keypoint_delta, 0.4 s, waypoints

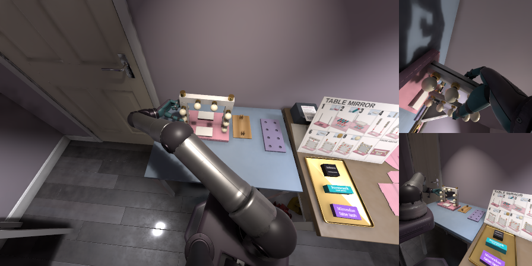R -87 604 506, 97 21 -11, 11 -1 99, 92, tips 15 -7 125, 24 100 126, 6 100 125, -9 39 65, -21 39 59. Base. Camera 745, 0 85 53, 100 0 0

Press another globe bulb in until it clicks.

R500470500502499508500500491t500504500i500496500m500495500r499501500l500500500 B500500500
